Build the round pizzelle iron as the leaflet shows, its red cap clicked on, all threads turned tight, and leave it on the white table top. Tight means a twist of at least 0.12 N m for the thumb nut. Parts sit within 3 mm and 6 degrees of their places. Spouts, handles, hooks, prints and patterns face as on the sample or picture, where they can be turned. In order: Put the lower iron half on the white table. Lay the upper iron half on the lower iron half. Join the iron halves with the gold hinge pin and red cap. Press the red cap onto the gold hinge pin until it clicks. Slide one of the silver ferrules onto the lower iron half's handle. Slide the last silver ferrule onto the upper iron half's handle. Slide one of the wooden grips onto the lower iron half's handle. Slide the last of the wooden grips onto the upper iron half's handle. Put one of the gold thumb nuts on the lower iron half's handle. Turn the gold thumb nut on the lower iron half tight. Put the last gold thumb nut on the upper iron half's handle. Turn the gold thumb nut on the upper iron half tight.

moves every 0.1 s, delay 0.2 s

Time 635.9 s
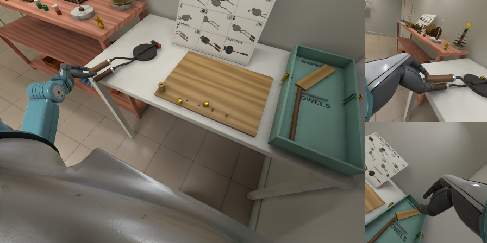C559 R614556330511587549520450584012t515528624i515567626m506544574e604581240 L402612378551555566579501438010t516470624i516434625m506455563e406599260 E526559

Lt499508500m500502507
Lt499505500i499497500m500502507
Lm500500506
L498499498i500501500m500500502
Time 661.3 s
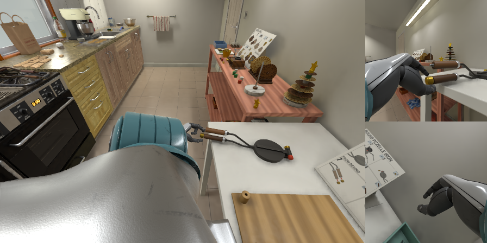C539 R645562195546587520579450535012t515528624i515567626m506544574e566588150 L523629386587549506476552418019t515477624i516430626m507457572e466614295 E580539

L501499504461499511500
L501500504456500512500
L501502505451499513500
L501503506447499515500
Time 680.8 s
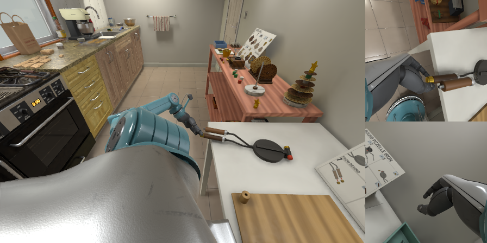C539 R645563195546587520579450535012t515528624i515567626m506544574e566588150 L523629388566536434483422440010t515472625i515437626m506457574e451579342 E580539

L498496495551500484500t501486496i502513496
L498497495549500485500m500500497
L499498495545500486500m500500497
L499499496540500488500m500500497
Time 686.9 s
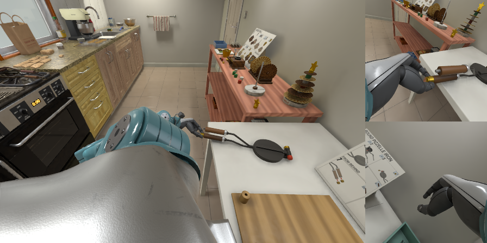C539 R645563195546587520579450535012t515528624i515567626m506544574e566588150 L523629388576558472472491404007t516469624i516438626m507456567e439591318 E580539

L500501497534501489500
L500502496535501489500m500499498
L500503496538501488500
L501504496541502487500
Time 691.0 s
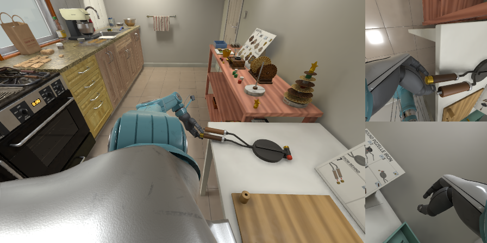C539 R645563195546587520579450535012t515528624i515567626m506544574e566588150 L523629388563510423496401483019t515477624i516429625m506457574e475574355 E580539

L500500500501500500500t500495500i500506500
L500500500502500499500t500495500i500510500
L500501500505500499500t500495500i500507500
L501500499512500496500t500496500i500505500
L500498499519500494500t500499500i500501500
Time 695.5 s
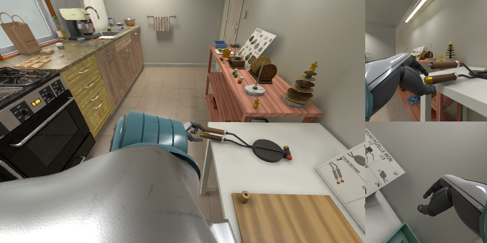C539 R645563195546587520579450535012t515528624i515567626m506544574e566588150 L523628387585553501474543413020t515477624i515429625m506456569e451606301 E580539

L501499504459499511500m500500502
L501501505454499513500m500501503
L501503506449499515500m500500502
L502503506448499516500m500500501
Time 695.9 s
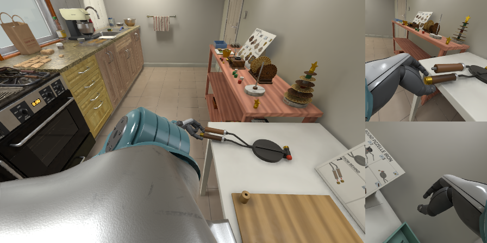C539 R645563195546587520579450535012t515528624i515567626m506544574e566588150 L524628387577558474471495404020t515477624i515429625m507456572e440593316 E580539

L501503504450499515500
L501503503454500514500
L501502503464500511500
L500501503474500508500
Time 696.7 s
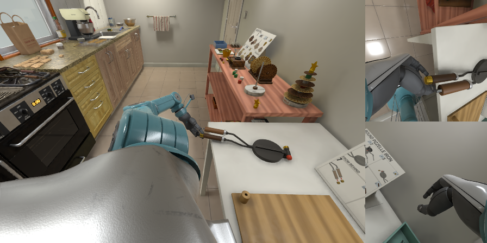C539 R645563195546587520579450535012t515528624i515567626m506544574e566588150 L524629388563516424492404473019t515477624i515429625m507456574e467575353 E580539

L499500500
hold
hold
hold
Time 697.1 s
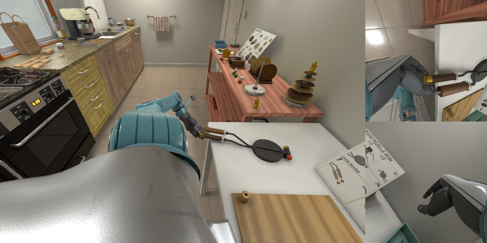C539 R645563195546587520579450535012t515528624i515567626m506544574e566588150 L524629388563511423496402483019t515477624i515429625m507456574e474574355 E580539

hold
L499501500
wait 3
Lt501494500i500504500
Lt500490500i500510500
L500500500502500499500t500497500i500502500
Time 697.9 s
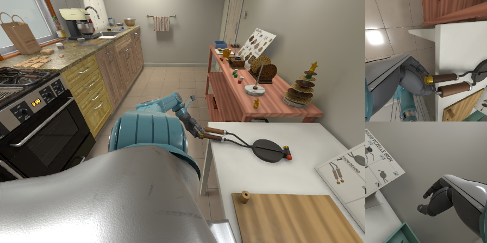C539 R645563195546587520579450535012t515528624i515567626m506544574e566588150 L523629388563511423496402483019t515477624i515429625m507456574e474575355 E580539

L500500500505500499500t501493498i501506498m500500498
L500500499512500497500t501489497i501510497m500500497
L500499499519500494500t501487496i501511497m500500497
L499498499523500493500m500500497
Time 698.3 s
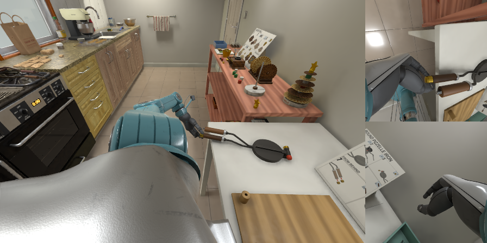C539 R645563195546587520579450535012t515528624i515567626m506544574e566588150 L523630388563514423495403477009t515471624i516436624m507456573e468574353 E580539

L500497499528500491500m500500497
L499497498539500488500m500500497
L499496497548500485500m500500497
L498496495553500484500m500500497
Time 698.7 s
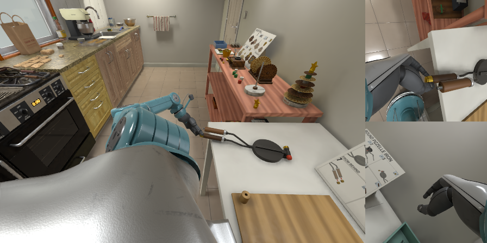C539 R645563195546587520579450535012t515528624i515567626m506544574e566588150 L523629388565531430486415449008t516470624i515438624m507456570e454575347 E580539

L498496495553500484500
L498497495549500485500t500489497m500500497
L499499496544500486500
L499500496538500488500
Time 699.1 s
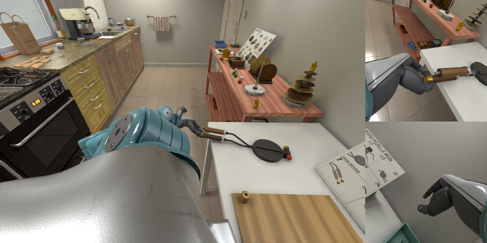C539 R645563195546587520579450535012t515528624i515567626m506544574e566588150 L523629388574557464473475407008t516469623i515437625m507456566e439587324 E580539

L499500497535500489500i502511497m500499498
L499501497534501489500
L500502497535501489500
L500502496539501488500
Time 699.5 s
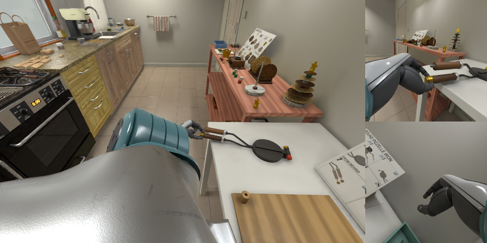C539 R645563195546587520579450535012t515528624i515567626m506544574e566588150 L523629387584553500474541412008t515470624i515437624m507455563e455609299 E580539

L500503496542501487500
L500504497541501487500
L501504498539501488500
L501503499532500491500
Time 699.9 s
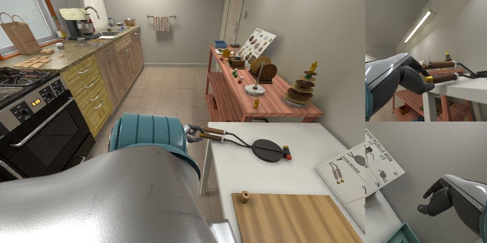C539 R645563195546587520579450535012t515528624i515567626m506544574e566588150 L523629387591535521482581444008t515470624i516438625m507455562e472615298 E580539

L501501500517500495500
hold
hold
Lt501487497
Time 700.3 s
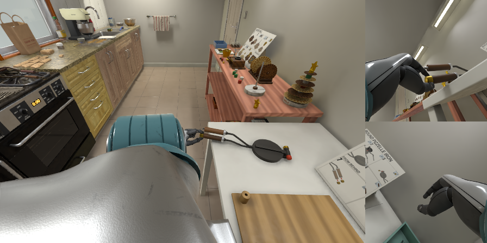C539 R645563195546587520579450535012t515528624i515567626m506544574e566588150 L523629387594510532495598483008t515470624i516438624m507455562e480613311 E580539

hold
Lt501489497i501507498
Lt500496499i500503499
Lt500501500i500499500
L500499500498500501500t500501500i500499500
L500499500495500502500t500501500i500498500
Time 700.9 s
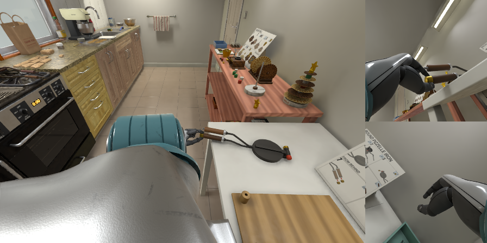C539 R645563195546587520579450535012t515528624i515567626m506544574e566588150 L523629387594510531495598484009t515470624i516438624m507455562e480613312 E580539

L501499500483500505500t500502499i500497500
L501498501469500509500t500503499i500496500
L500496501462499511500t500504500m500500501
L500496502460499512500i500497501m500501505
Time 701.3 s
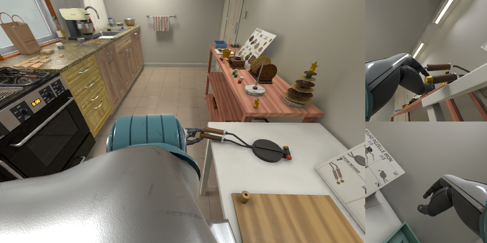C539 R645563195546587520579450535012t515528624i515567626m506544574e566588150 L523629387594517529491596472013t515473624i516435624m507455562e479614307 E580539

L500497503462499511500i500497501m500502507
L500497503465499510500m500502508
L500498503468499509500m499500506
L501499503469499509500m499499504
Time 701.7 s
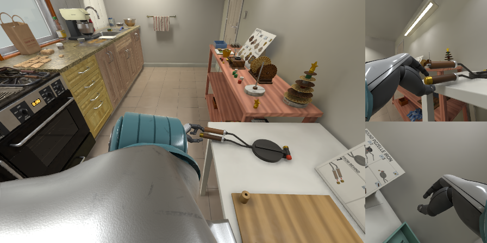C539 R645563195546587520579450535012t515528624i515567626m506544574e566588150 L523629387588547509476559423018t515477624i516431625m507457568e460611297 E580539

L501499503469499509500m500500502
L501499503468499509500i499499500m500500502
L501500504463499510500
L501501505457499512500
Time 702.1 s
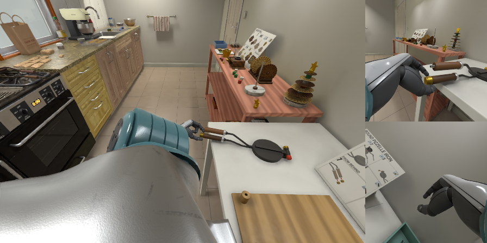C539 R645563195546587520579450535012t515528624i515567626m506544574e566588150 L523629387581557488472521406018t515477624i516430625m506457573e445601307 E580539

L501502506453499514500
L501503505451499515500
L501503504452499515500
L502503503454500514500
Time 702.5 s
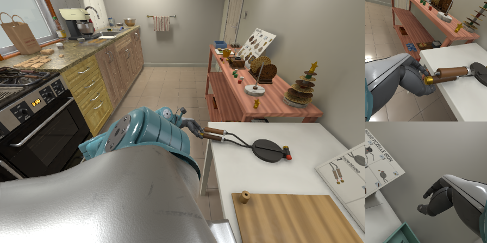C539 R645563195546587520579450535012t515528624i515567626m506544574e566588150 L523629388572553455474460412019t515477624i515429625m506457574e441585329 E580539

L501502503464500511500
L500499503482500506500
hold
L499500499
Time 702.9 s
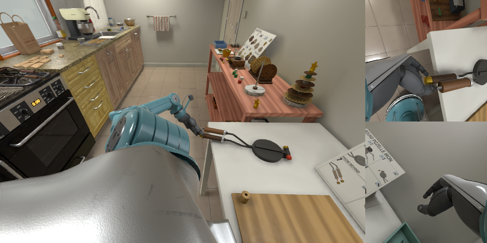C539 R645563195546587520579450535012t515528624i515567626m506544574e566588150 L524630388564527428487411456019t515477624i515429625m506457574e457576348 E580539

hold
hold
hold
L498500500
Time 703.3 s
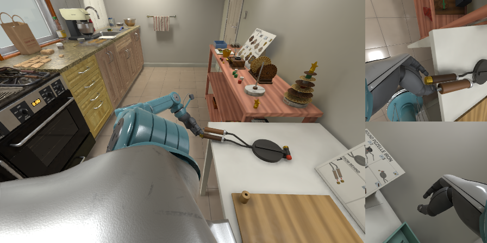C539 R645563195546587520579450535012t515528624i515567626m506544574e566588150 L523629388564525427489409459019t515477624i515429625m506457574e459575350 E580539

L497500500
hold
hold
hold
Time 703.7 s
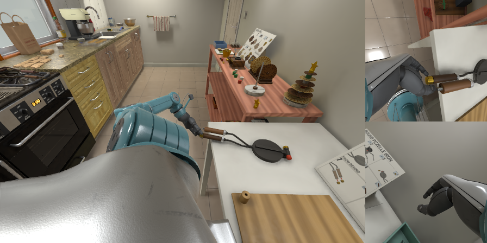C539 R645563195546587520579450535012t515528624i515567626m506544574e566588150 L523629388564525427489409459019t515477624i515429625m506457574e459575349 E580539

Lt500495500i500506500
hold
Li500506500
Lt500496500i500506500
Li500506500
Lt500496500i500502499
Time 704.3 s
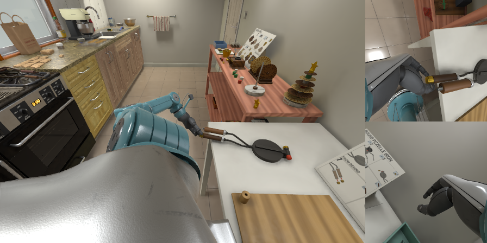C539 R645563195546587520579450535012t515528624i515567626m506544574e566588150 L523629388564525427489409459012t515473624i515434626m506457574e459575349 E580539

Lt501495499i502508498
Lt502480493i504523491m500500497
Lt504467485i507535483
Lt505463482i508538479m500500497
Lt505463482i508538479m500500497
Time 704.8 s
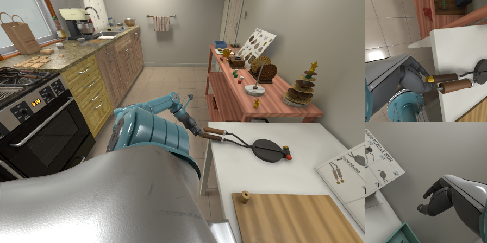C539 R645563195546587520579450535012t515528624i515567626m506544574e566588150 L523629388564525427489409459006t515469624i515438625m506457573e459575349 E580539

Lm500500497
L500500500m500500497
Lm500500497
hold
Lm500500497
L500500500503500499500
L500499500505500498500m500500497
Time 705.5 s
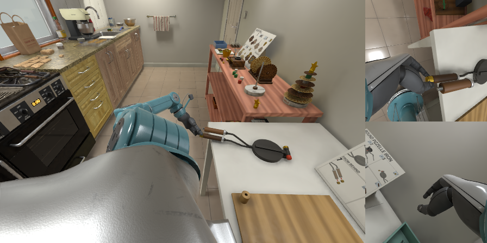C539 R645563195546587520579450535012t515528624i515567626m506544574e566588150 L523629388564525427489409459006t515468624i515439625m506456567e459575349 E580539

L500499499507500498500
L500499499509500497500
L500499499510500497500m500499499
L500499499511500497500
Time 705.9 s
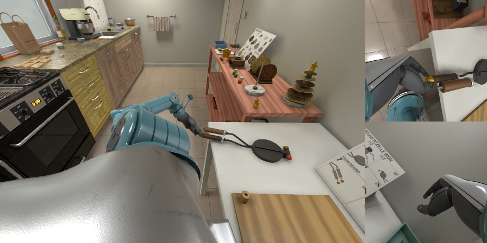C539 R645563195546587520579450535012t515528624i515567626m506544574e566588150 L523629388564530429487413452006t515468624i515439625m507456564e454576347 E580539

L500499499513500496500
L500499499515501495500
L500498499517501495500
L500498498517500494500
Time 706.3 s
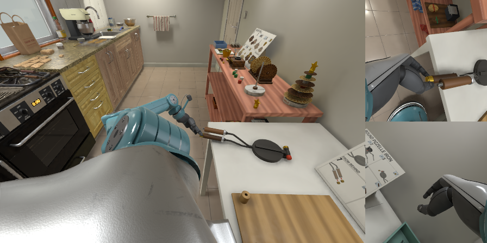C539 R645563195546587520579450535012t515528624i515567626m506544574e566588150 L523629388566537434483422439006t515468624i515439625m507455563e450577343 E580539

L500499498518500494500e485508481
L500499498518500494500
L499498498518500495500
L499498498516500495500
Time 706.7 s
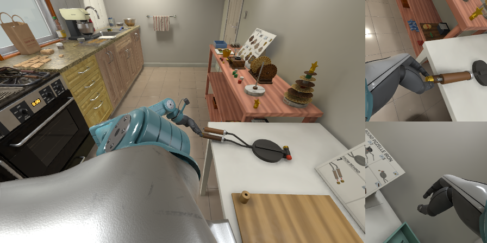C539 R645563195546587520579450535012t515528624i515567626m506544574e566588150 L523629388569548445477442422006t516468624i515439625m507455563e444581335 E580539

L500499499510500496500
L500499500504500498500
hold
hold
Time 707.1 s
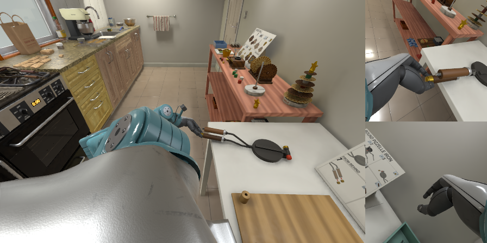C539 R645562195546587520579450535012t515528624i515567626m506544574e567588150 L522629388572554456474462411006t515468624i515439625m507455563e440585327 E580539

L500499499507500498500
L500499498515501496500
L499499497518501494500
L499499498518500494500
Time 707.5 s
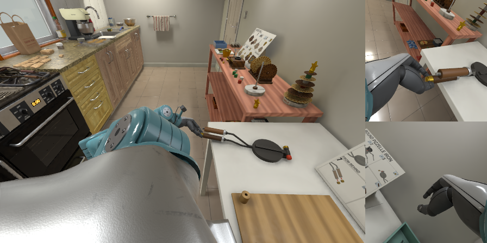C539 R645562195546587520579450535012t515528624i515567626m506544574e566588150 L522629388573555459474466409006t516468624i515439625m507455563e440586326 E580539

L499499498518500494500
L499499498518500495500
L500499498518500495500
L499500498518500494500
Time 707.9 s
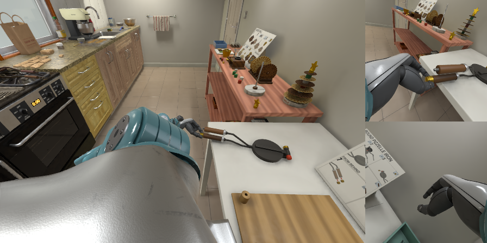C539 R645562195546587520579450535012t515528624i515567626m506544574e566588150 L522629387577558474472494404006t516468624i515439625m507455563e440593316 E580539

L499500498518501494500
L499500498518501495500
L499500497518500495500
L500500498517500495500
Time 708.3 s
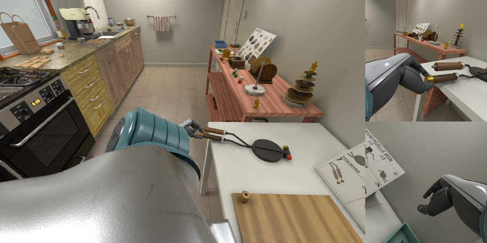C539 R645562195546587520579450535012t515528624i515567626m506544574e566588150 L522629387582557489472521406006t516468624i515439625m507455563e445601306 E580539

L500500498511501496500
hold
L500499500501500500500
L500499500
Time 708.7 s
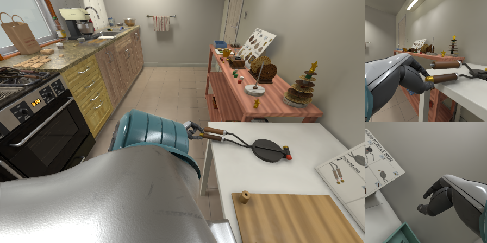C539 R645562195546587520579450535012t515528624i515567626m506544574e566588150 L522629387585552501475544414006t515468624i515439625m507455563e454608299 E580539

hold
L500499500504501499500
L500500499511501497500
L499500498516500495500
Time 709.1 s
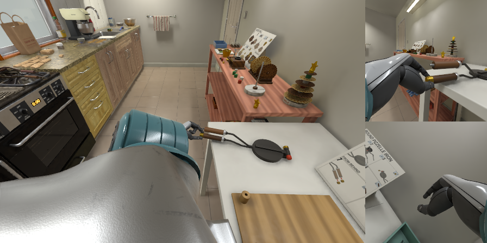C539 R645562195546587520579450535012t515528624i515567626m506544574e566588150 L522629387585552502475545414006t516468624i515439625m507455563e455609298 E580539

L499500498518500494500
L499501498518501495500
L500501498518501495500
L500501498518500495500
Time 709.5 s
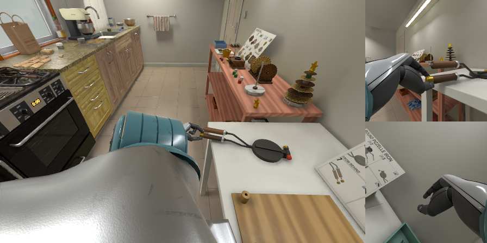C539 R645562195546587520579450535012t515528624i515567626m506544574e566588150 L522629387588545511478562425006t516468624i515439625m507455563e463613296 E580539

L499501499518500494500
L499501499519500495500
L500501499519500495500
L500501499514501496500
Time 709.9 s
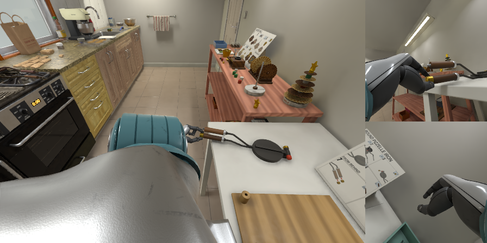C539 R645562195546587520579450535012t515528624i515567626m506544574e566588150 L522629387592534522483581444006t516469624i515439625m507455563e473615298 E580539

L500500500507501498500
hold
hold
hold
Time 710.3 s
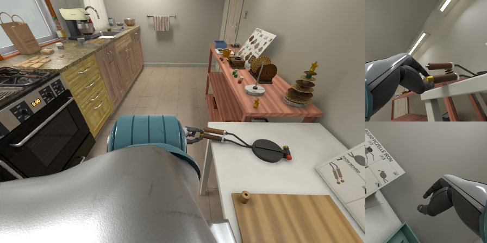C539 R645562195546587520579450535012t515528624i515567626m506544574e566588150 L522629387593523527488592462006t516469624i515439625m507455563e477615303 E580539

hold
L500499500
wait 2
Lt501480493i504520492
L500499500499500500500t500499500i500501500
Lt500501500i499499500
Lt500501500i498498500
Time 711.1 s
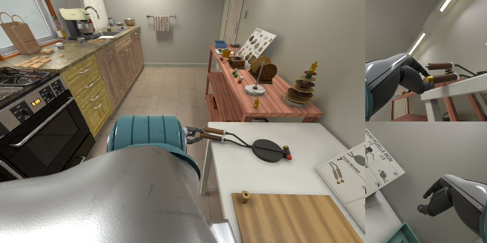C539 R645562195546587520579450535012t515528624i515567626m506544574e566588150 L522629387593524527488592462007t516469624i516439625m507455563e477615303 E580539

L500500500498500501500t501500499i500498499
L500499500494500502500t501501500i500497500
L501498501480500506500t501506499i500492500m500501504
L501497502466500511500t500506500e465495480
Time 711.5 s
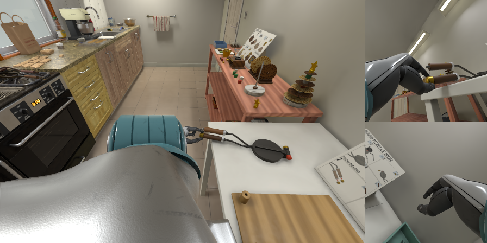C539 R645562195546587520579450535012t515528624i515567626m506544574e566588150 L522629387593525527487591460011t515473624i515437625m507455563e477615302 E580539

L500497502461499512500t500504500m500502507
L500497503463499511500t499501500m500500506
L501498503466499510500t500499500m500500506
L501499503468499509500m500500502
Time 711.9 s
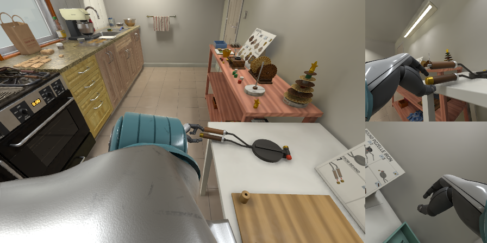C539 R645562195546587520579450535012t515528624i515567626m506544574e566588150 L522629387589545512477565428020t516478624i515430625m507457568e464613297 E580539

L500499503468499509500t500499500m500500502
L501499504465499510500
L502500504460499512500
L501501505454499514500
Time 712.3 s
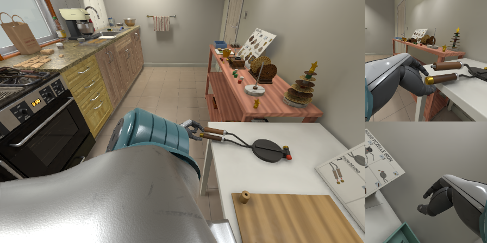C539 R645562195546587520579450535012t515528624i515567626m506544574e566588150 L522628387581557488471521406019t516477624i515429625m507457573e444600307 E580539

L501503505451499515500
L501503505450499515500m500500501
L502503504452499515500
L502503503455499514500
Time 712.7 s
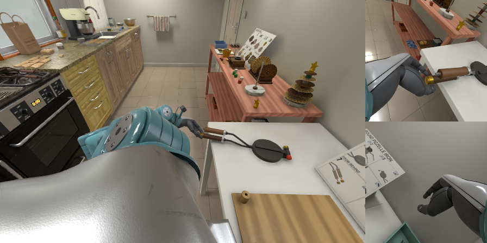C539 R645562195546587520579450535012t515528624i515567626m506544574e566588150 L523629388570552452474455414019t516477624i515429625m507457573e440581331 E580539

L501500503469500510500
L499498502487500504500
hold
hold
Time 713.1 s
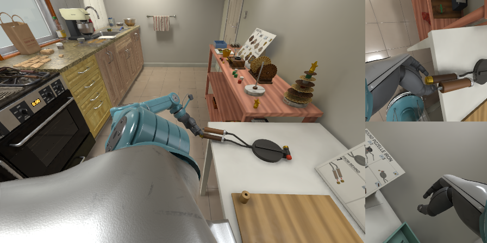C539 R645563195546587520579450535012t515528624i515567626m506544574e566588150 L523629388564526427488410457019t516477624i515429625m507457574e457574349 E580539

hold
hold
hold
L500501500
hold
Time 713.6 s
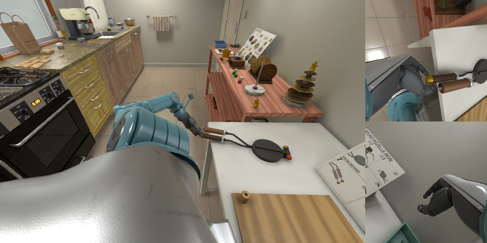C539 R645562195546587520579450535012t515528624i515567626m506544574e566588150 L523629388564525427489409459019t516477624i515429625m507457574e458574350 E580539

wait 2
Lt500497500i500503500
Lt500496500i500505500
hold
Lt500497500i500505500
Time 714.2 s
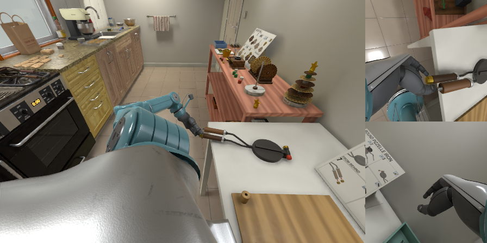C539 R645562195546587520579450535012t515528624i515567626m506544574e566588150 L523629388564525427489409459017t516476624i515430625m507457574e458574350 E580539

Lt500497500i500505500
Lt499497500i500505500
Lt500497500i500501500
L500500500t500496500
